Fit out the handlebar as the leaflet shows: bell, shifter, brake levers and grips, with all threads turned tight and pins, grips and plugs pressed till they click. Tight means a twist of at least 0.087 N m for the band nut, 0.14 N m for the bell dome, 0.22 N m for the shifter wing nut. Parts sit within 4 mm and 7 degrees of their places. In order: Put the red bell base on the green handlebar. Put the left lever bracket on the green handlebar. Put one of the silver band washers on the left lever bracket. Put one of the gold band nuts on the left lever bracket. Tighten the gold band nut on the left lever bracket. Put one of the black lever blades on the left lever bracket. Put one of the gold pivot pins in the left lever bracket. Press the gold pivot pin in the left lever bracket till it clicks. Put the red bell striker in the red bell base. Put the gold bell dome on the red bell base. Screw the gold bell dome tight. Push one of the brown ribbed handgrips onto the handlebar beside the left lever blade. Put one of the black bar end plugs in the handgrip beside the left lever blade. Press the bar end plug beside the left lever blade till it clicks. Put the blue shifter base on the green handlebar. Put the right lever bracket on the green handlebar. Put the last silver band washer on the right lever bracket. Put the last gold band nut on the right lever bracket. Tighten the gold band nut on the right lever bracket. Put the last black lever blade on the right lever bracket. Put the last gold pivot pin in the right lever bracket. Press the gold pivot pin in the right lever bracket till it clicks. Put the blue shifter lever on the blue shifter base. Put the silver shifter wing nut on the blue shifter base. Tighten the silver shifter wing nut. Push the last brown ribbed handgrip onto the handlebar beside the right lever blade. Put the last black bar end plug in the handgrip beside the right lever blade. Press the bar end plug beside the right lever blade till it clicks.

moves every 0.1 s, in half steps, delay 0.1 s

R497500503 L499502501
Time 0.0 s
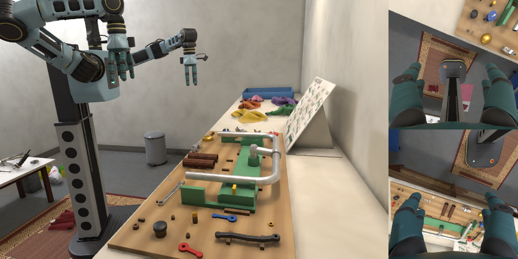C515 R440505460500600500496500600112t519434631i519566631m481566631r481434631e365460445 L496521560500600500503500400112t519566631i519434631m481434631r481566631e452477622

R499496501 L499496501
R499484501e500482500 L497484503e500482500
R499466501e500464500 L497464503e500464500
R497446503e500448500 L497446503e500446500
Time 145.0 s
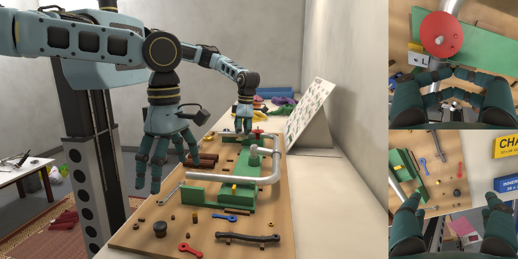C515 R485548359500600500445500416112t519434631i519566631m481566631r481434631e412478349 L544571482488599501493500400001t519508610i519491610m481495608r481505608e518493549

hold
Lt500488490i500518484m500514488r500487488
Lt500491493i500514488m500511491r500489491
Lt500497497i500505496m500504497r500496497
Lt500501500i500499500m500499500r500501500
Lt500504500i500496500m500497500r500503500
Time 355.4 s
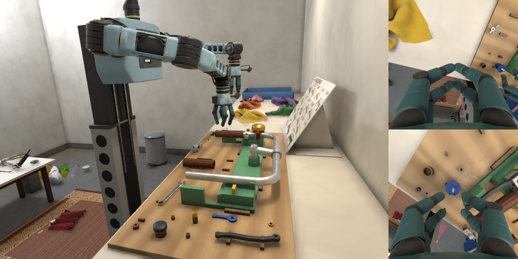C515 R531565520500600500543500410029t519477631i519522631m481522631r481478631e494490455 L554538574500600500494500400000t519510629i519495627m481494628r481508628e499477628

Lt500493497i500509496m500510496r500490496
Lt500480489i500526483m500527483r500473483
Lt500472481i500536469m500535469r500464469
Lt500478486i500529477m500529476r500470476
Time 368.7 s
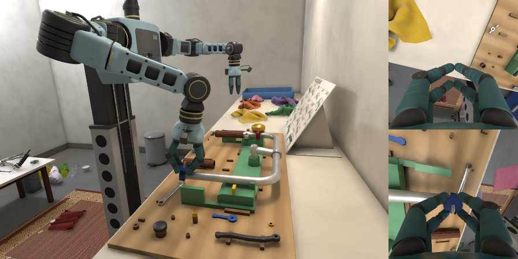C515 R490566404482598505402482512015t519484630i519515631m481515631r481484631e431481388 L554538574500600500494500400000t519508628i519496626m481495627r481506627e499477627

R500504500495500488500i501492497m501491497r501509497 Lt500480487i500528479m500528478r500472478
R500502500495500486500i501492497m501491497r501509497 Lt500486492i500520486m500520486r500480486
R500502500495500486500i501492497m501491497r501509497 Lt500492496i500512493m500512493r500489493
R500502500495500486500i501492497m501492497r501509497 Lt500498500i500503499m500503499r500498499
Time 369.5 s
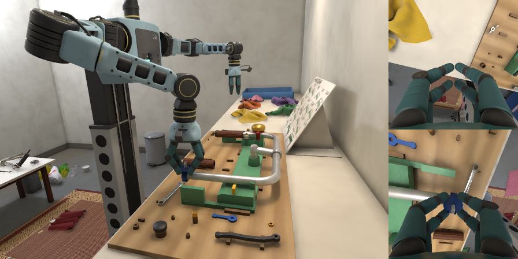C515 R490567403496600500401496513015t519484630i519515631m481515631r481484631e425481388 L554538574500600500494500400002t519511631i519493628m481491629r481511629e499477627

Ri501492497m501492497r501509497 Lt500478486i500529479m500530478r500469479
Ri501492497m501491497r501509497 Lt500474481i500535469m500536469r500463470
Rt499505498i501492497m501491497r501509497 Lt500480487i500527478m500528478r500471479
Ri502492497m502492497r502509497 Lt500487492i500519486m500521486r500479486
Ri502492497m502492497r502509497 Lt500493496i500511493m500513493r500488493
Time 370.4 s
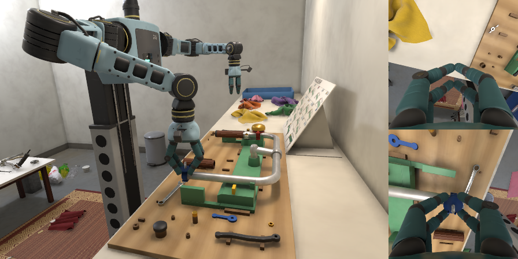C515 R490567403498600499401498513015t518484630i519515631m481515631r481485631e424480388 L554538574500600500494500400000t519510629i519494627m481493628r481509628e499477627

Ri501492497m501491497r501509497 Lt500491496i500511494m500512494r500488494
Ri501492497m501491497r501509497 Lt500479488i500528481m500528481r500471482
Ri501492497m501491497r501509497 Lt500473482i500536470m500535470r500464471
Ri501492497m501491497r501509497 Lt500479487i500529478m500529477r500471478
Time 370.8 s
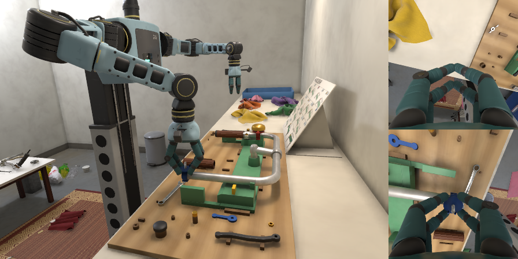C515 R490567403498600499401498513015t518484630i519515631m481515631r481485631e424480388 L554538574500600500494500400000t519507628i519497626m481496627r481505627e499477627

Ri501492497m501491497r501509497 Lt500485492i500521486m500521485r500479486
Ri501492497m501491497r501509497 Lt500491496i500512493m500513492r500487493
R500502500i501492497m501491497r501509497 Lt500498499i500504498m500504497r500496498
R503502500i501492497m501491497r501509497 Lt500504502i500495502m500495502r500506502
R507502499500500497500i501492497m501491497r501509497 Lt500504502i500495502
R510502496i501492497m501491497r501509497
R512500495499500496500i501492497m501491497r501509497 Lt500493497i500509496m500510496r500490496
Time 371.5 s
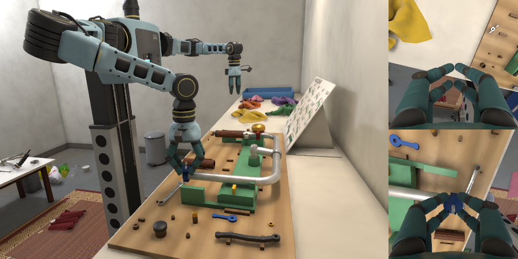C515 R491567403498600499401498513015t518484630i519515631m481515631r481485631e424480388 L554538574500600500494500400002t519511630i519493628m481492628r481510628e499477627

R514500495i501492497m501491497r501509497 Lt500480489i500526483m500527482r500473483
R514500495i501492497m501491497r501509497 Lt500472481i500536470m500537469r500463470
R513502496i501492497m501491497r501509497 Lt500478486i500529477m500530476r500470477
R510502496i501492497m501491497r501509497 Lt500484491i500521485m500522485r500478485
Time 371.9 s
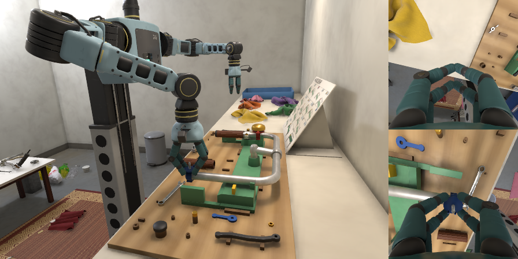C515 R494567402500600499401500513015t518484630i519515631m481515631r481485631e425481388 L554538574500600500494500400000t519507628i519498626m481496627r481506627e499477627

R507502499i501492497m501491497r501509497 Lt500490495i500513492m500514492r500486492
R504500499i501492497m501491497r501509497 Lt500497499i500504498m500505498r500495498
Ri501492497m501491497r501509497 Lt500503502i500495502m500496502r500504502
Rt500504499i501492497m501491497r501509497 Lt500504502i500495503m500495502r500505502
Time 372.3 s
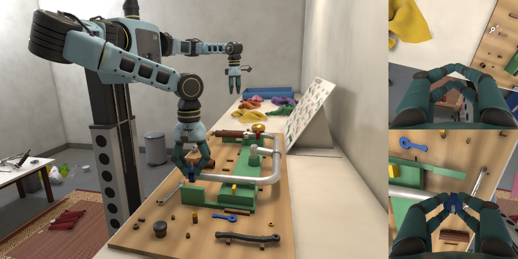C515 R495567402500600499401500513015t518484630i519515631m481515631r481485631e427481388 L554538574500600500494500400000t519508629i519496626m481495627r481507627e499477627

Li500496502
Lt500493496i500509495m500510495r500490495
Lt500480489i500527482m500527482r500473483
Lt500472481i500536469m500537469r500463470
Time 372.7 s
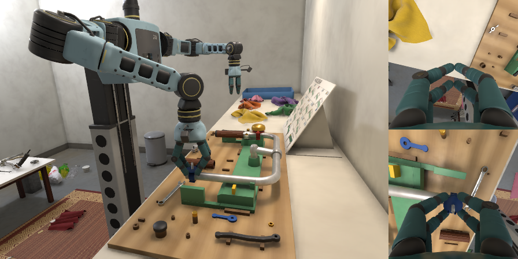C515 R495567402500600499401500513015t518484630i519515630m481515631r481485631e427481388 L554538574500600500494500400000t519508629i519496627m481495627r481507627e499477627

R501502499 Lt500478486i500530476m500531475r500469476
R506502497 Lt500484491i500522484m500523484r500477484
R516502494 Lt500490495i500514491m500515491r500485491
R527500491 Lt500496499i500505497m500506497r500494497
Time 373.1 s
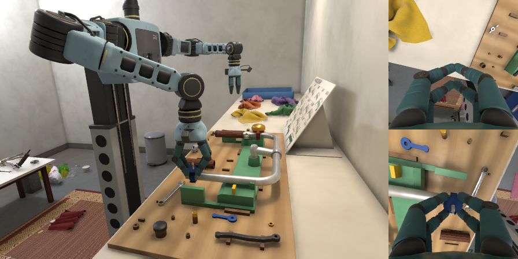C515 R496567401500600499401500513015t518484630i519515630m481515631r481485631e427481388 L554538574500600500494500400000t519507628i519498626m481496627r481506627e499477627

R536500489 Lt500503502i500496502m500497502r500503502
R542500486499500499500 Lt500504502i500495502m500495502r500505502
R546500485e541500503
R547500484500500497500e541496503 Lt500494497i500507497m500508496r500492496
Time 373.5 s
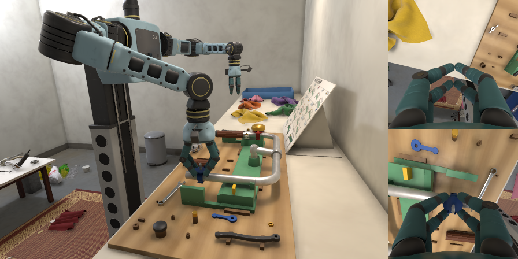C515 R502567400500600499401500513015t518484630i519515630m481515631r481485631e431482388 L554538574500600500494500400001t519511630i519494628m481492629r481510629e499477627

R547500484 Lt500481489i500525484m500525483r500474484
R546500482 Lt500472481i500536470m500536469r500463470
R543500485497500497500 Lt500478485i500530475m500531475r500469475
R540500488 Lt500484491i500522484m500523484r500477484
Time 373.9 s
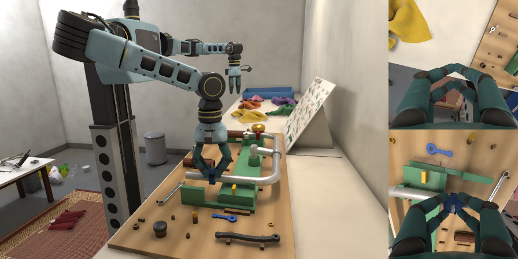C515 R509567397500600499401500513015t518484630i519515630m481515631r481485631e438482389 L554538574500600500494500400000t519507628i519498626m481496626r481506627e499478628

R534500490 Lt500490495i500514491m500515491r500485491
R529500490 Lt500496499i500506497m500506497r500494497
R523500493 Lt500503502i500496502m500497502r500503502
R516500494 Lt500504501i500495502m500495502r500505502
